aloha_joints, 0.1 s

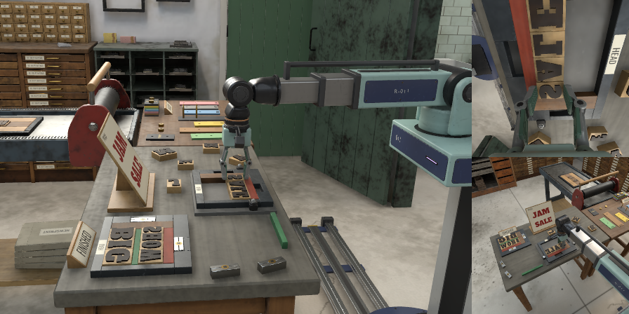R joints -5 90 74 89 0 -89 -84, 672 52 905, 0 0 -100, 100 -1 0, 47. Torso joints 647. Camera 861 1327 1395, -14 -94 -32, -99 14 3
[-0.085, 1.564, 0.074, 0.089, -0.004, -1.562, -1.471, 0.49, 0.647]

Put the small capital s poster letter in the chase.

[-0.085, 1.559, 0.074, 0.089, -0.003, -1.558, -1.472, 0.38, 0.647]
